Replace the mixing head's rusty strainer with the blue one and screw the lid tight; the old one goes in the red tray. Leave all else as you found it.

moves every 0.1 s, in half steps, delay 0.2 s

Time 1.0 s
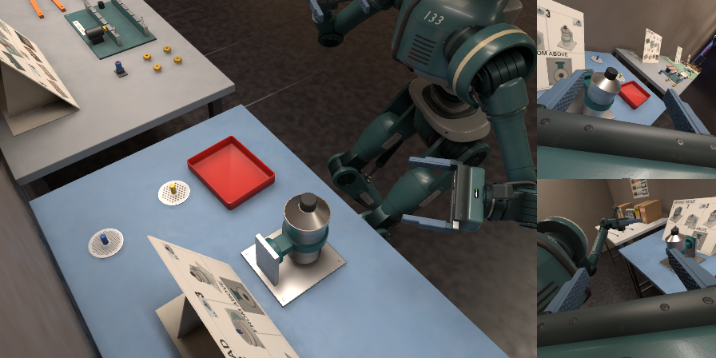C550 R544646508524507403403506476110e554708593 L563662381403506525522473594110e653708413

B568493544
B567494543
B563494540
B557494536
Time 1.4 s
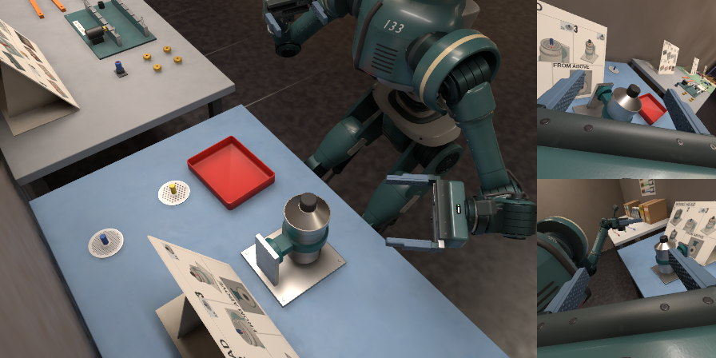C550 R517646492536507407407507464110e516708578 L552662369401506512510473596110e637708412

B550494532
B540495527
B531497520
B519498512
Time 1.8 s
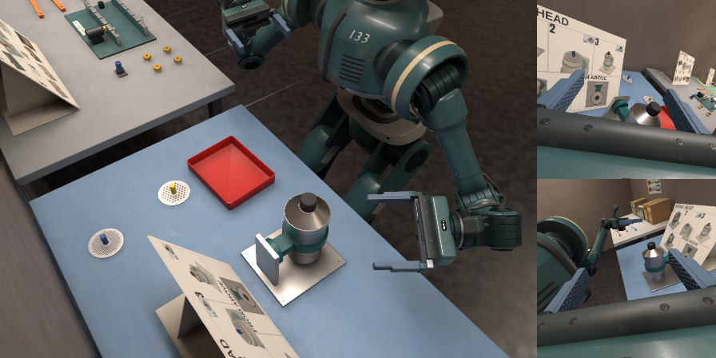C550 R496646477546507411411507455110e485708561 L544662358400506502500473596110e624708409

hold
hold
hold
hold
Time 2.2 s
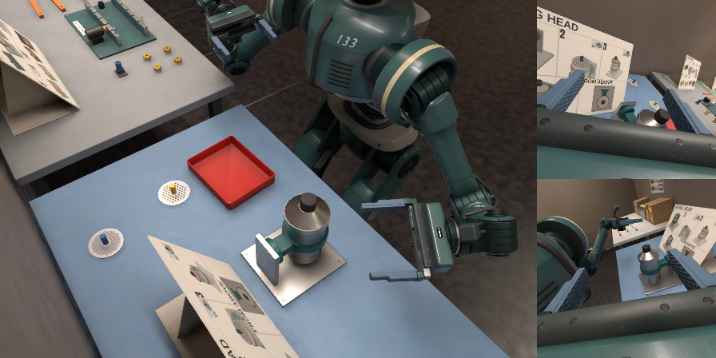C550 R491646472548507413413507452110e474708554 L542662354400506499497473596110e619708408

hold
hold
hold
R497500492503500500460 L510488513488502494460
R491500484504502502460 L519474528473502488460
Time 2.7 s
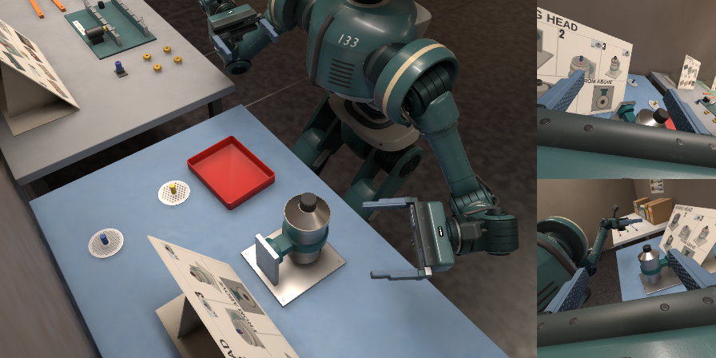C550 R491646472548507413412507452110e475708554 L542662355400506499497473596110e619708408

R486500475506502505460 L531458547451506479460
R483500468509502506460 L539450561437512473463
R477500457512502506460 L541444570425518467500
R475502451515504506462 L538448569422524464500
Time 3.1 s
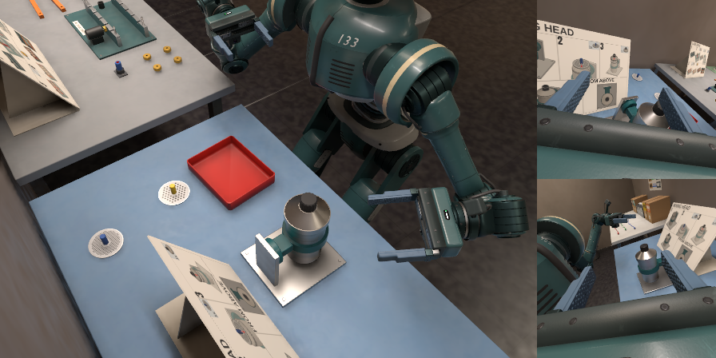C550 R490646469547510413412506453087e471706553 L546657360401514499498492600092e622705407

R474502447516504508500 L532452569419530463500
R476504445519504508500 L527458562421536462500
R479504443520504510500 L518466557424540463500
R482506443520506510500 L513472553427546463500
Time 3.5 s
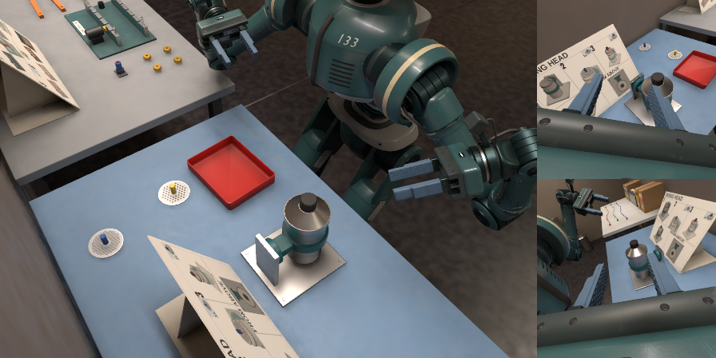C550 R485646459545521413411507455051e462698546 L554646375408538499518545587064e626694396

R486508443521506511500 L506482548431552465500
R489508443522506513500 L500490543433556465500
R498512444525506513500 L492498536438558464500
R506514445527506512500 L486504531441562462500
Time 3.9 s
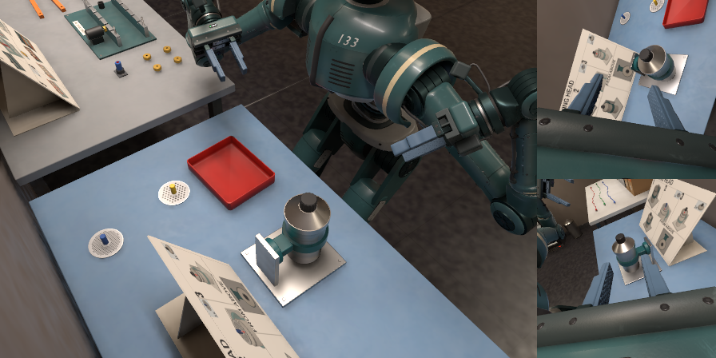C550 R481647447541537417409507459040e453688536 L557640386421561500556572541064e626678383

R513518448528506514500e488450431 L479512526447568463500
R521520451528506514500 L473520521451570465500
R531522459528506514500 L467528515455574464500
R537522467527506515500 L458534512459576463500
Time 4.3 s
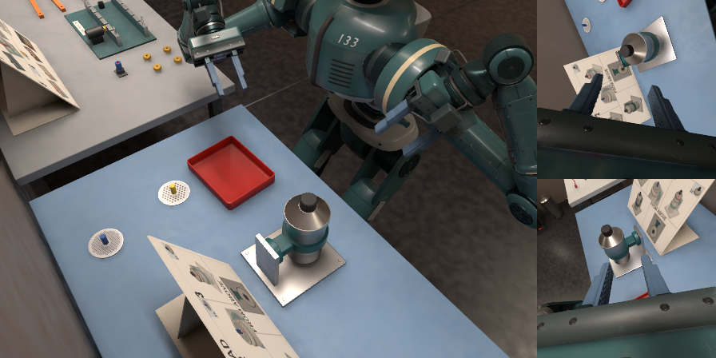C550 R482650435533556424407506463040e449676523 L554641393440580500578559480064e624660375

R543524474525506513500 L449542506465580464500
R547524482524506512500 L444548500469580466500
R547522486523506510500 L438556494476582465500e447420483
R548520491520504510500 L432562489482584466500e428424482
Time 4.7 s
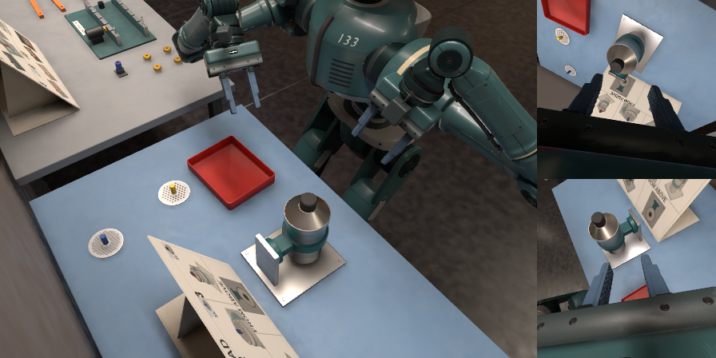C550 R490655427524573436405503468040e449666510 L545648396464593500563525426064e620643372

R542518493516502508500 L429564486489578468500e417434483
R535514496512502506500 L432562484492570473500e412446487
R526510498508502504500 L445550487495554481500
R517508499e501484494 L463534491499534488500
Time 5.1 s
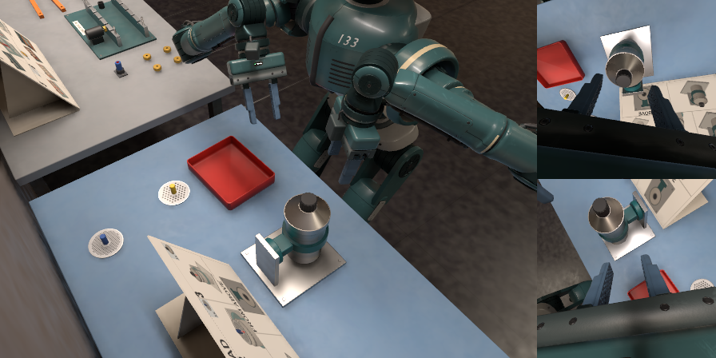C550 R500660425516583447404501471040e452660499 L532661394489599501513502401064e606627368

R510504500503500500500 L481516495499516496500
hold
hold
hold
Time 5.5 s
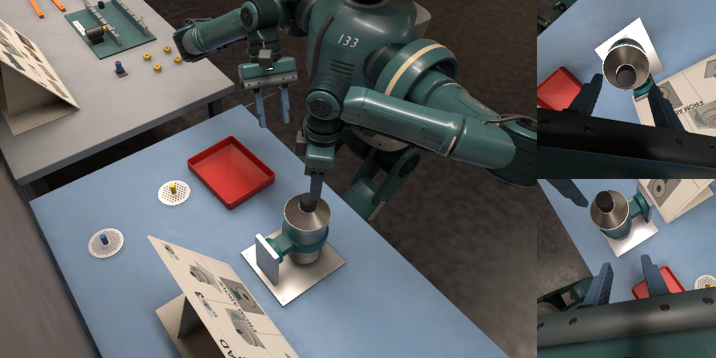C550 R504661425514586451404500472040e453657497 L523669392500600501484501401064e594622367

hold
L494520499500500500490
L490542500
L487558500
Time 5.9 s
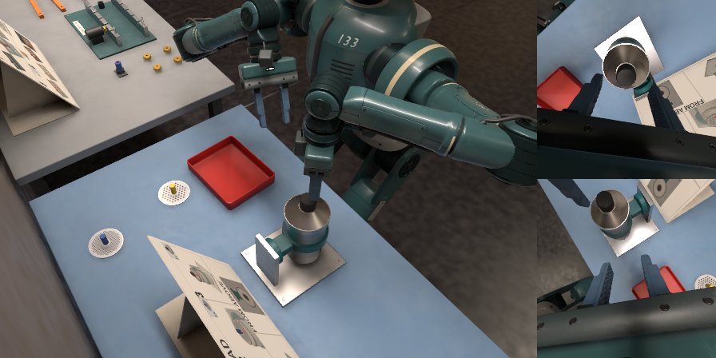C550 R504661425514586451404500472040e453657497 L523669392500600500484500401064e594622367

L488562501
L493556500
L497544500
L500526500
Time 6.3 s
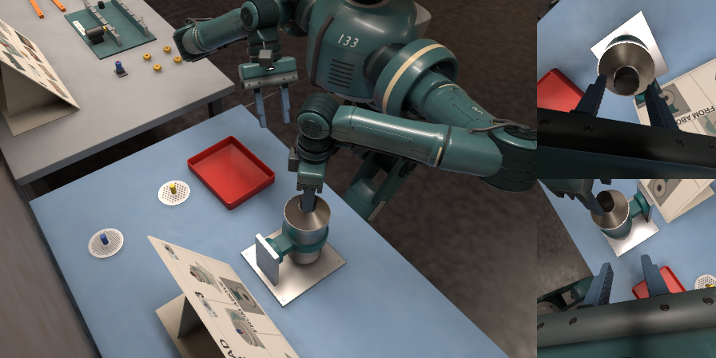C550 R504661425514586451404500472040e453657497 L521681392500600500484500401054e592623366

hold
hold
L500500500500500500460
L500500500500500500460
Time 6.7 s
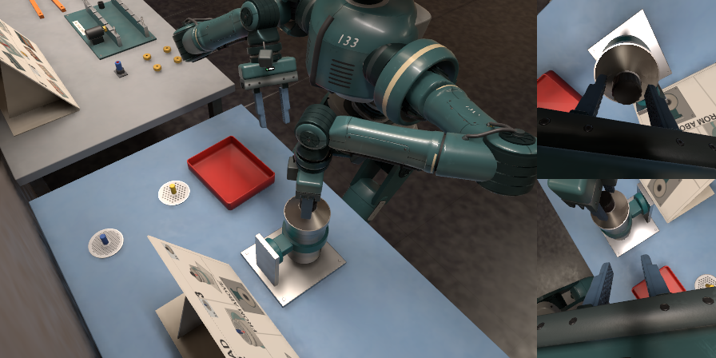C550 R504661425514586451404500472040e453657497 L520686392500600500484500401054e591625365

L500500500500500500460
L500500500500500500460
hold
hold
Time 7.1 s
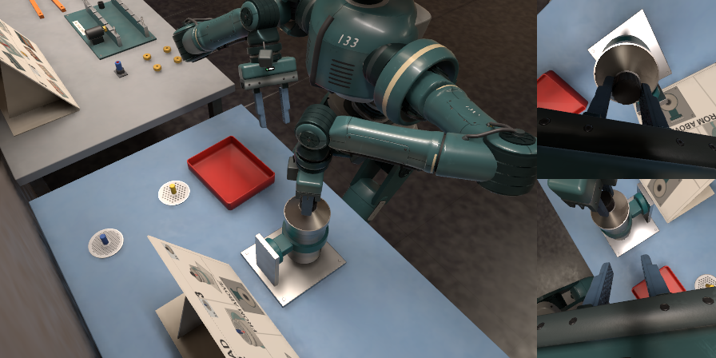C550 R504661425514586451404500472040e453657497 L520686391500600500484500401036e591625365

L500498500500492500500
L500498500500454500500e497502500
L500498500500410500500
L501500502500386500500
L501500502500384500500
